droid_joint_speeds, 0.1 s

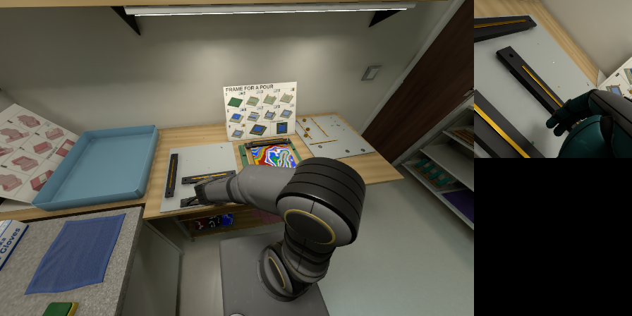R joints -15 3 31 137 -66 29 102, 358 209 65, 0 0 -100, 100 0 0, 43, tips 12 11 104, 17 67 106, 3 68 106. Torso joints 584. Base. Head -9 49. Camera 16 148 653, 65 -10 -75, -15 -99 0

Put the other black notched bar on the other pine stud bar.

[-0.05, 0.16, 0.01, 0.02, -0.33, 0.03, 0.37, 0.46, 0.000, 0.000, 0.000, 0.000, 0.000, 0.000, 0.000, 0.000, 0.000, 0.000, 0.000, 0.000, 0.00, 0.00, 0.00]
